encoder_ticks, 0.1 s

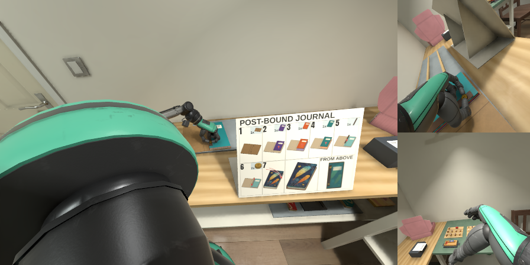R joints 84 118 -32 119 101 -59 72, 379 -427 568, 67 43 -60, 67 -71 24, 96, tips 15 -12 123, 21 106 124, 4 106 125, -13 107 122, -28 104 102. L joints -25 63 24 87 108 -65 -64, 371 480 27, -3 -15 -99, -76 64 -8, 3, tips 19 -34 106, 20 -58 108, 6 -44 63, -10 -43 57, -22 -41 52. Torso joints 270. Base. Head 58 38. Camera 88 73 532, 36 67 -65, 84 -53 -8
3003,3388,1683,3397,3200,1373,2871,96,15,-12,123,21,106,124,4,106,125,-13,107,122,-28,104,102,1765,2768,2327,3042,3280,1307,1323,3,19,-34,106,20,-58,108,6,-44,63,-10,-43,57,-22,-41,52,270,0,0,2048,2707,2480

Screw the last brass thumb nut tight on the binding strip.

3003,3388,1684,3397,3200,1372,2872,96,15,-12,123,21,106,124,4,106,125,-13,107,122,-28,104,102,1849,2795,2243,2983,3314,1238,1218,0,20,-49,98,21,-42,98,6,-44,63,-10,-43,57,-21,-42,52,270,0,0,2048,2706,2480
